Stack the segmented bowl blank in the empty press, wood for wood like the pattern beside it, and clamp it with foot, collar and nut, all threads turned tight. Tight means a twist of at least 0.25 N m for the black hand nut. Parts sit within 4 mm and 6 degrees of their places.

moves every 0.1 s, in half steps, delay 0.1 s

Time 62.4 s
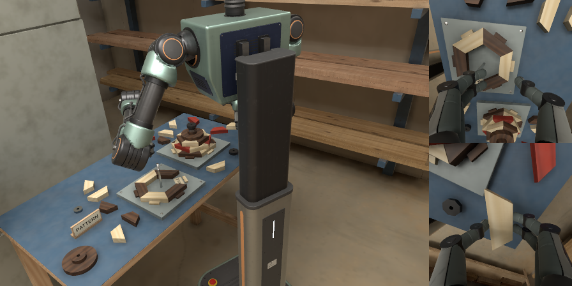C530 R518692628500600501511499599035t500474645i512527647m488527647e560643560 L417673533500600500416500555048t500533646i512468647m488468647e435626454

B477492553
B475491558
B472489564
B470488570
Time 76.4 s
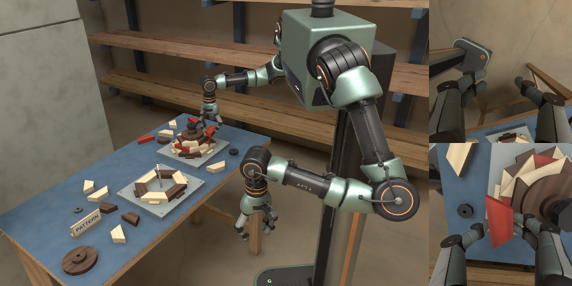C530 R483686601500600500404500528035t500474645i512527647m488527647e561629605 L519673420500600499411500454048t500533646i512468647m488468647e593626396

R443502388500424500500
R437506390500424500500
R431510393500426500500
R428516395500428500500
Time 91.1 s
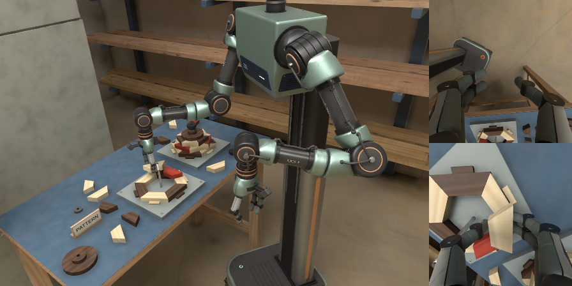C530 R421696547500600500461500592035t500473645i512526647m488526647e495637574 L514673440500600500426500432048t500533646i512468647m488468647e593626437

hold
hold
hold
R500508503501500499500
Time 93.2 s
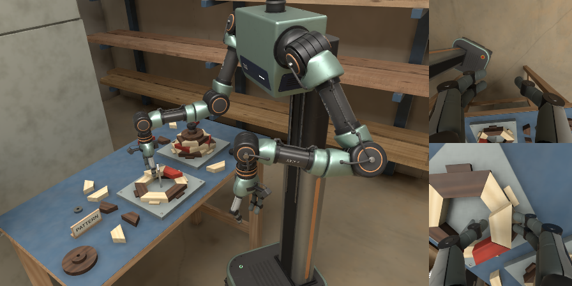C530 R421698546501600501461500592045t500468645i512531647m488531647e495636573 L514673440500600500426500432048t500533646i512468647m488468647e593626437

R503454503
R503472503t500499500
R501486501
hold
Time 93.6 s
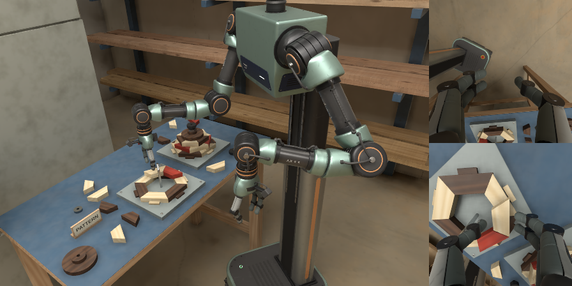C530 R421691546501600501461499592047t500467645i512532647m488532647e495636572 L514673440500600500426500432048t500533646i512468647m488468647e593626437

R500498503
hold
B500500499
B500498490
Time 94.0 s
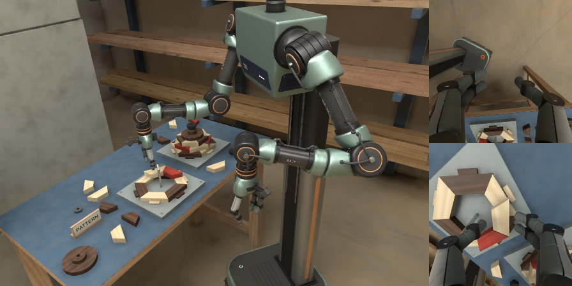C530 R421691546501600501461499592047t500467645i512532647m488532647e495636572 L514673440500600500426500432048t500533646i512468647m488468647e593626437

B500495473
B500491456
B500489445
B500488442
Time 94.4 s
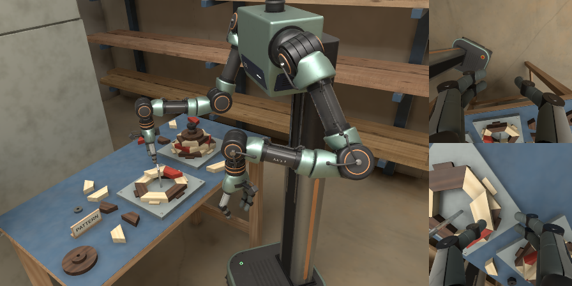C530 R422691566502600501473499596048t500467645i512532647m488532647e498636583 L502673449500600500419500442048t500533646i512468647m488468647e580626437

B500488444
B500490454
B499494470
hold
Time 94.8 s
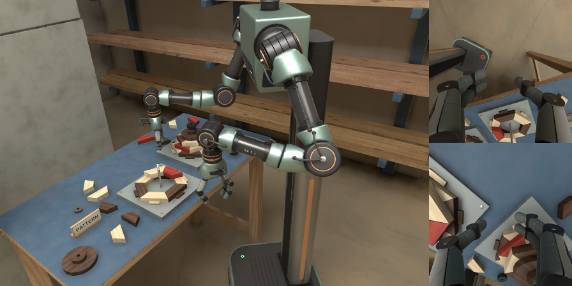C530 R426691590502600500487500599048t500467645i512532647m488532647e505636595 L489673463500600499411500454048t500533646i512468647m488468647e564626439

hold
hold
hold
R500500503
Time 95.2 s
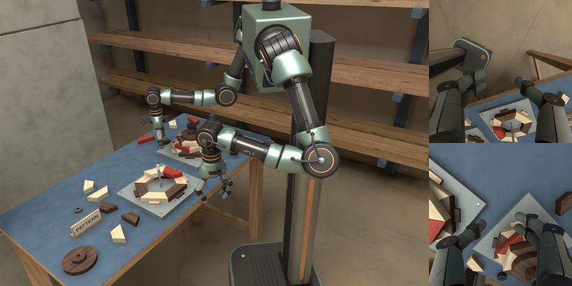C530 R427691589502600501487499599048t500467645i512532647m488532647e505636595 L489673462500600500411500454048t500533646i512468647m488468647e564626439

hold
hold
hold
hold
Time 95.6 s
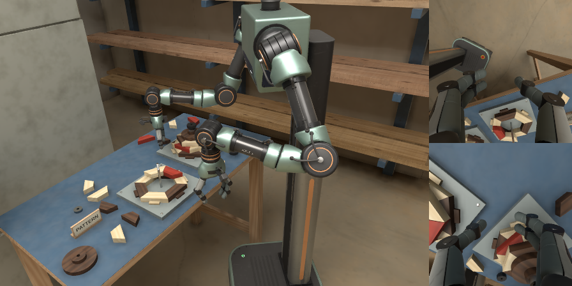C530 R426691589502600501487499599048t500467645i512532647m488532647e505636595 L489673463500600499411500454048t500533646i512468647m488468647e564626439

hold
R506496516500496500500t500496500i500504500m500504500
R511496539499488501500
R520494571497474500500i500503500m500503500
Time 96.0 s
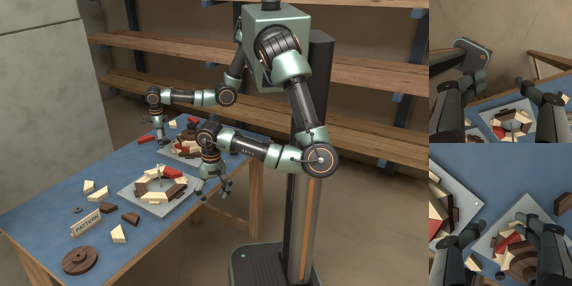C530 R427690593501600501482499598052t500465645i512534647m488534647e506637598 L489673462500600500411500454048t500533646i512468647m488468647e564626439

R529490595499462499500
R533490612500448500500
R536492618500438500500
R538496621500430500500
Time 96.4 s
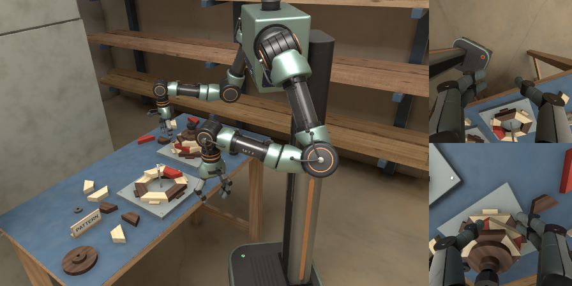C530 R434689616501600501448500585054t500463645i512535647m488535647e512638618 L489673463500600500411500454048t500533646i512468647m488468647e564626439

R539500618500426500500
R537504614499424501500
R538508611499422501500
R540514611500422500500
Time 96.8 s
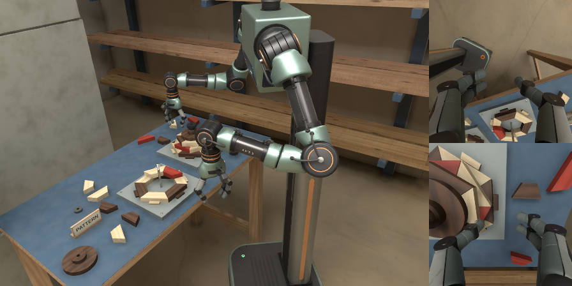C530 R442690641500600501409500542054t500463645i512535647m488535647e522632642 L489673463500600500411500454048t500533646i512468647m488468647e564626439

R542518610500422500500
R543520612500424500500
R543524612500426500500
R543526609500432500500
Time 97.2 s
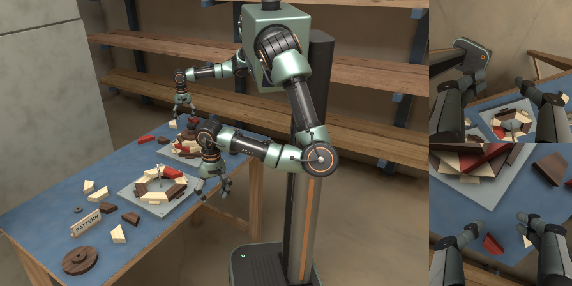C530 R451695666500600500401500487054t500463645i512535647m488535647e529621659 L489673463500600500411500454048t500533646i512468647m488468647e564626439

R542526604500440500500
R536524591500454500500
R530520573500468500500
R523514552501480501500
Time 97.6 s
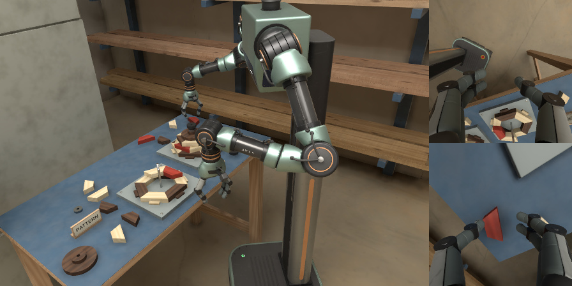C530 R459701686500600500412500453054t500463645i512535647m488535647e531614665 L489673463500600499411500454048t500533646i512468647m488468647e564626439

R515508529501488501500
R508502512
hold
hold
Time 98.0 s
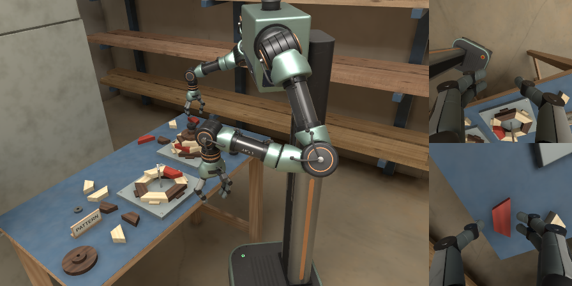C530 R461702690500600500415500448055t500463645i512535647m488535647e531613666 L489673463500600499411500454048t500533646i512468647m488468647e564626439

hold
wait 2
R502496496
hold
hold
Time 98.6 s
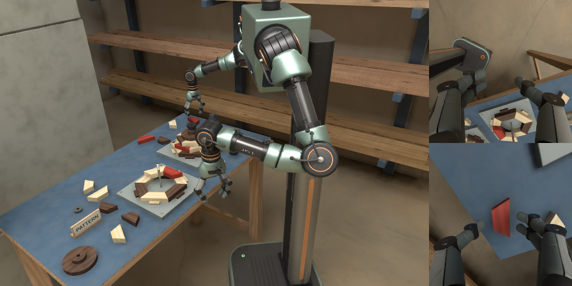C530 R461702690500600500414500448055t500463645i512535647m488535647e531614666 L489673463500600499411500454048t500533646i512468647m488468647e564626439

hold
R501512499
R501526499
R501540499499500499500
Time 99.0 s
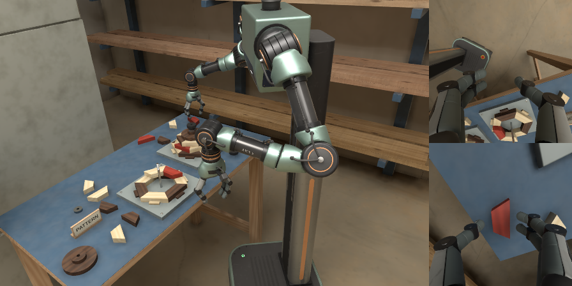C530 R461705690500600500414500448055t500463645i512535647m488535647e530615664 L489673463500600499411500454048t500533646i512468647m488468647e564626439

R501546499t500504500i500496500m500496500
R502536496t500508500i500493500m500493500
R503522497t500504500i500497500m500497500
Rt500502500i500497500m500497500
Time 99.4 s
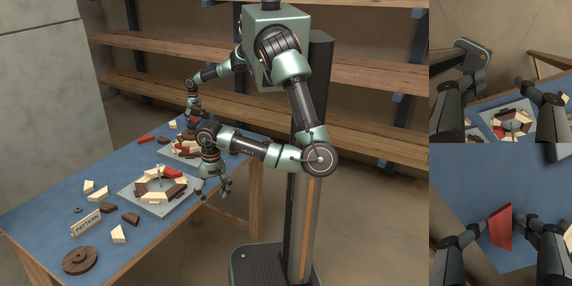C530 R461713689500600499414500448045t500469645i512531647m488531647e525620659 L489673463500600499411500454048t500533646i512468647m488468647e564626439

R503500497t500505500i500495500m500495500
hold
Rt500505500i500495500m500495500
Rt500503499i500498499m500497499
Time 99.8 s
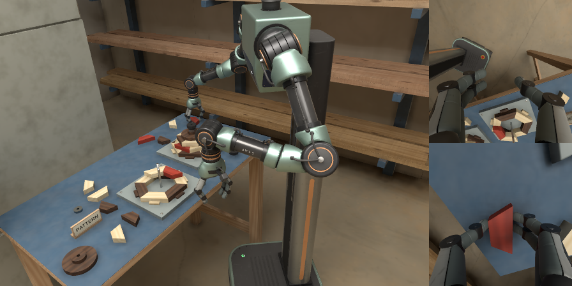C530 R461713689500600499414500448037t500472646i512527647m488527647e525620659 L489673463500600499411500454048t500533646i512468647m488468647e564626439

Rt500506499i500496499m500495499
R503496500t500509497i500494498m500494498
R503486500
R503472500i500492498m500492498
R501454499t500508498
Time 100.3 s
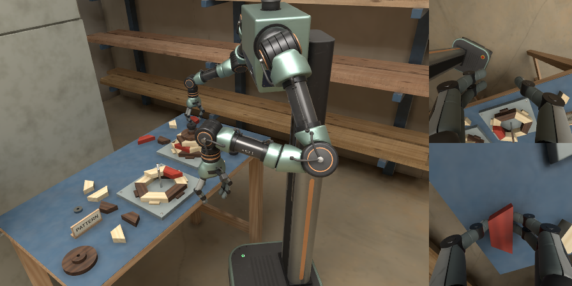C530 R461710689500600500415500448035t500474645i512526646m488526646e527619661 L489673463500600499411500454048t500533646i512468647m488468647e564626439

R501444499
R503452500
R501470499
R501486499500500500500
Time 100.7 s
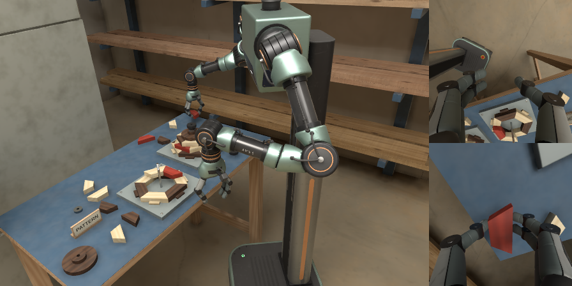C530 R461701689500600500414500448035t500473645i512526646m488526646e531613666 L489673463500600499411500454048t500533646i512468647m488468647e564626439

hold
R501496499
hold
B500500501
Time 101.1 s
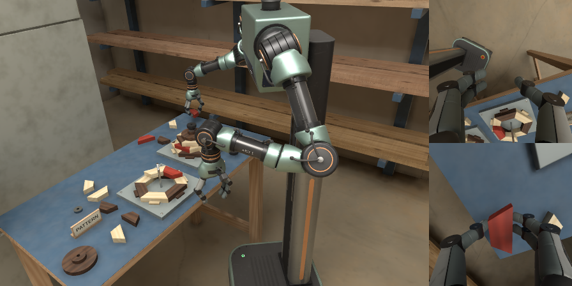C530 R461701689500600500415500448035t500473645i512526646m488526646e531613666 L489673463500600499411500454048t500533646i512468647m488468647e564626439

B500504508
B500512522
B500520538
R502492490 B500527551
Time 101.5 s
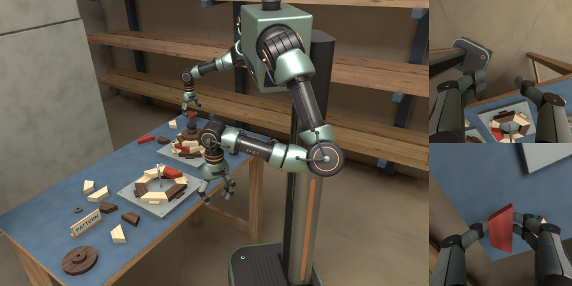C530 R452701679500600499418500443035t500473645i512526646m488526646e523613660 L495672455500600499415500448048t500533646i512468647m488468647e571626435

B499531560
B499535567
B499536569
B499535567
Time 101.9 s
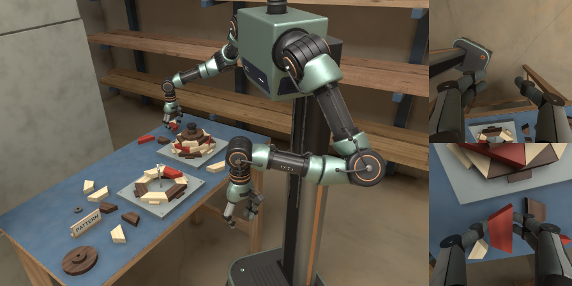C530 R429700640501600500431500428035t500473645i512526646m488526646e503613636 L516673428500600500426500432048t500533646i512468647m488468647e594626425

B499531562
B499526553
B499520540
B500513525
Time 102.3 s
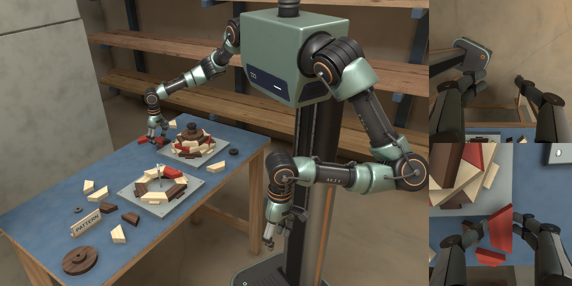C530 R418700606500600500444500417035t500473645i512526646m488526646e491613614 L537673411500600500438500421048t500533646i512468647m488468647e615626421

hold
hold
hold
hold
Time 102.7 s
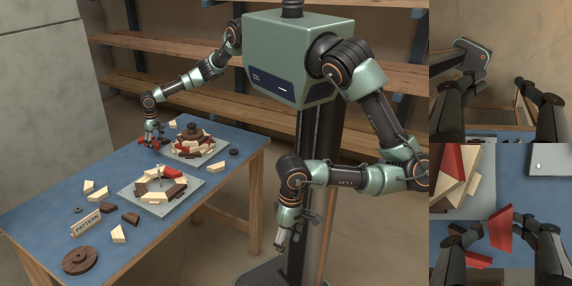C530 R416701603501600500445500417035t500473645i512526646m488526646e490613612 L539673410500600500440500420048t500533646i512468647m488468647e617626421

hold
hold
hold
hold
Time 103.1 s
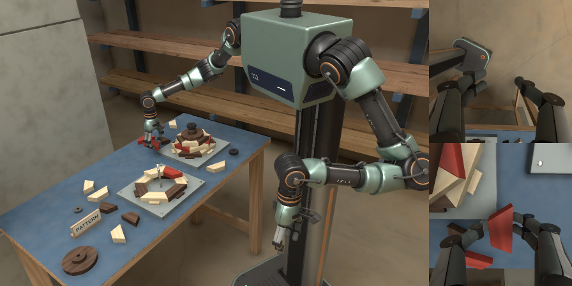C530 R416700603500600500445500417035t500473645i512526646m488526646e489613612 L539673410500600500440500420048t500533646i512468647m488468647e616626421

hold
R503498500
R512496487500498500500
R525490467500492500500
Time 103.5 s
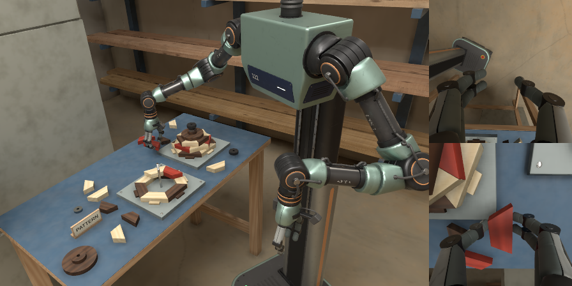C530 R417701602501600500446500416035t500473645i512526646m488526646e490613612 L539673410500600499440500420048t500533646i512468647m488468647e616626421

R542484439500484500500
R560480414499478501500
R571478402499470501500
R575478401500464500500
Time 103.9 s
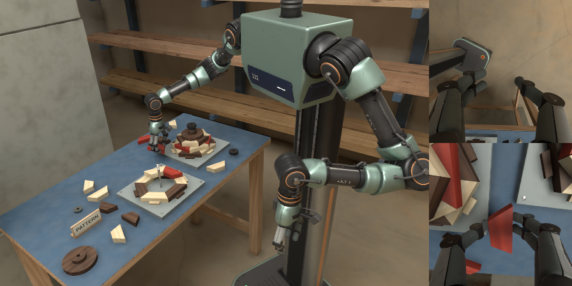C530 R428697584500600500460500408035t500473645i512526646m488526646e497613616 L539673410500600500440500420048t500533646i512468647m488468647e616626421

R577478400500460500500
R577478397500456500500
R574482397500456500500
R570484392500456500500
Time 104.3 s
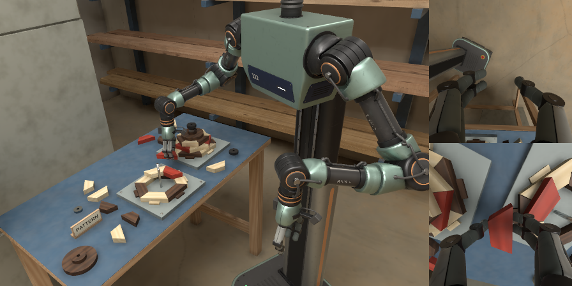C530 R444693562499600500491500400035t500473645i512526646m488526646e507622610 L539673410500600499440500420048t500533646i512468647m488468647e616626421

R552490387499456501500
R529496383499460501500
R503504380500462500500
R480512381500466500500
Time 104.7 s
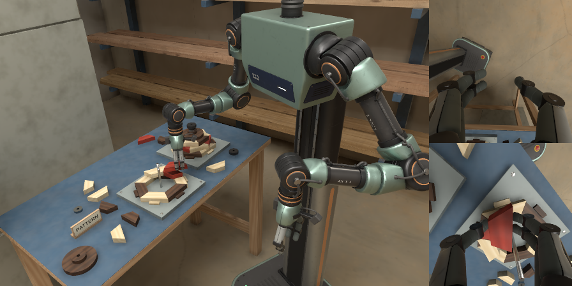C530 R451692537498600499522500402035t500473645i512526646m488526646e518640580 L539673410500600499440500420048t500533646i512468647m488468647e616626421

R468516395500472500500
R465514416500478500500
R473510446500486500500
R482506471499492501500
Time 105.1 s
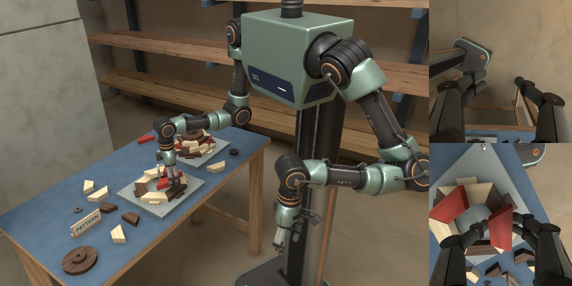C530 R444695518499600500538500408035t500473645i512526646m488526646e514643556 L539673410500600500440500420048t500533646i512468647m488468647e616626421

R492502488
hold
hold
hold
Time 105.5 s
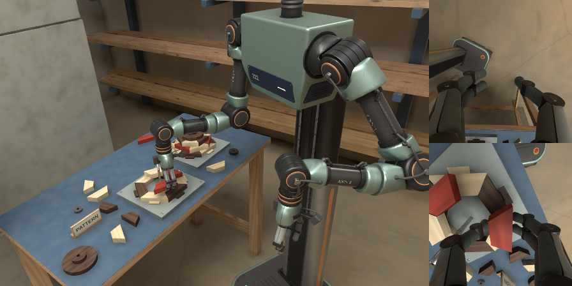C530 R443696516499600499540500408035t500473645i512526646m488526646e513643554 L539673410500600500440500420048t500533646i512468647m488468647e617626421

hold
hold
hold
R501500504
R500500506
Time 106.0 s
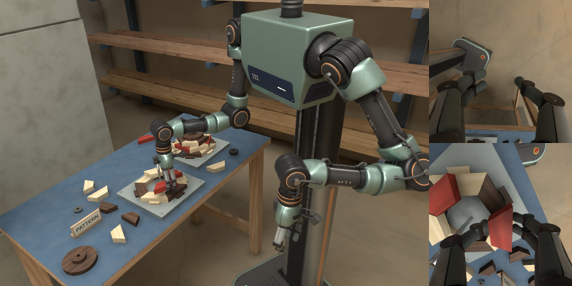C530 R443696516499600499540500408035t500473645i512526646m488526646e513643555 L539673410500600500440500420048t500533646i512468647m488468647e617626421

hold
hold
hold
R501498504498500504500
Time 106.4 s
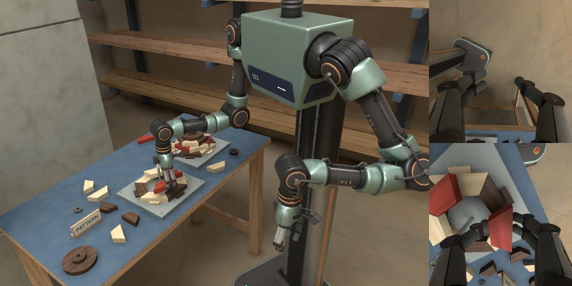C530 R442696516499600499540500408035t500473645i512526646m488526646e513643555 L539673410500600500440500420048t500533646i512468647m488468647e617626421

R501496507498502507500t500509498i500494499
R503496506498502507500
hold
hold
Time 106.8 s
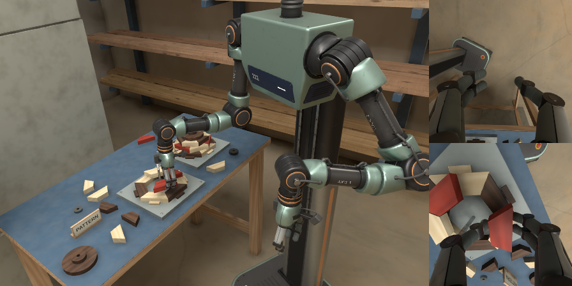C530 R442696517495600498539500408035t500473645i512526646m488526646e515643556 L539673410500600500440500420048t500533646i512468647m488468647e617626421

hold
hold
hold
hold
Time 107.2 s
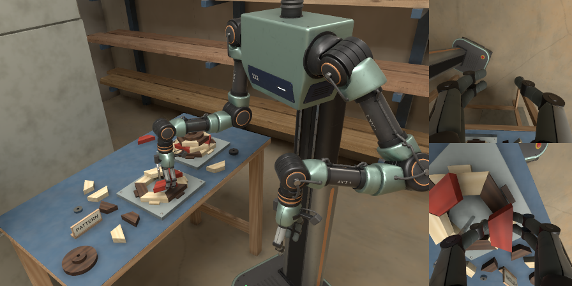C530 R442696517495600498539500408035t500473645i512526646m488526646e515643556 L539673410500600500440500420048t500533646i512468647m488468647e617626421

R501508501
R500520500499498501500
R498522504
R497520508
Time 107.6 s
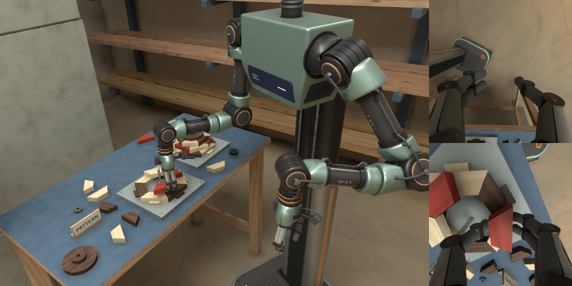C530 R442700517494600498540500408035t500473645i512526646m488526646e515643557 L539673410500600500440500420048t500533646i512468647m488468647e617626421

R498516510
R498514510
R500510506
R501504504
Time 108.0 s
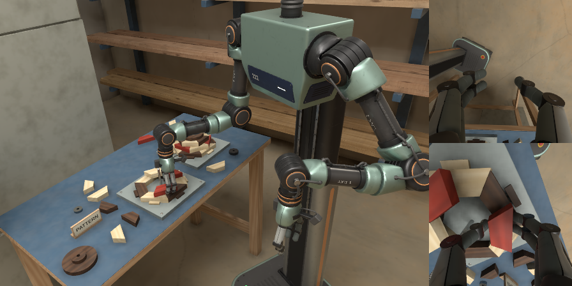C530 R441703518494600497540500408035t500473645i512526646m488526646e514643558 L539673410500600500440500420048t500533646i512468647m488468647e617626421

hold
hold
hold
Rt500505499i500497499m500496499
Rt500501500i500499500m500499500
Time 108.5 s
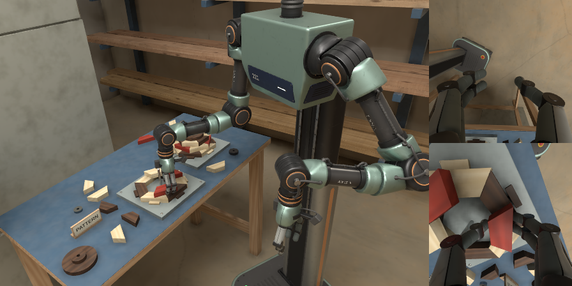C530 R441703519494600497540500408036t500473645i512526646m488526646e514643558 L539673410500600500440500420048t500533646i512468647m488468647e617626421

Rt500498500i500502500m500502500
R501496501t500497500i500503500m500503500
R501484501t500496500i500504500m500504500
R503470503t500496500i500504500m500504500
R515468516
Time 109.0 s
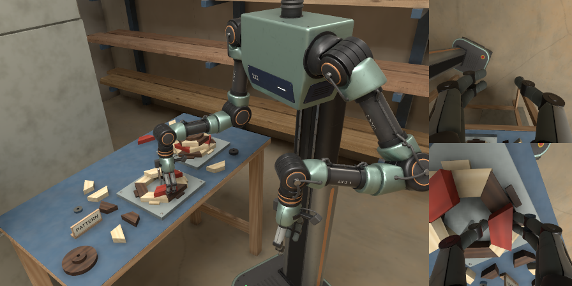C530 R441701519494600497540500408043t500469646i512530646m488529647e515643558 L539673410500600500440500420048t500533646i512468647m488468647e617626421

R532470533501500499500
R556476557500498497500
R574484576500496497500
R583494584502496496500
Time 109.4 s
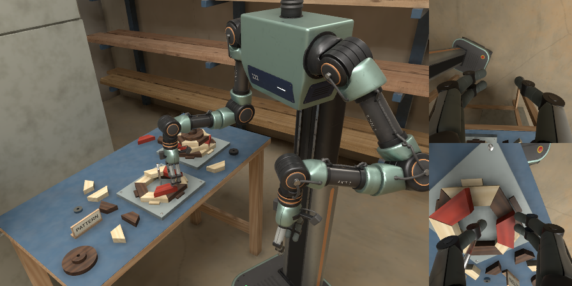C530 R450695528495600498541500409047t500467646i512531646m488531647e523642572 L539673410500600500440500420048t500533646i512468647m488468647e617626421

R587500586502496496500t500496500i500504500m500504500
R586506584502496496500
R587514586502496496500
R587520583502496496500
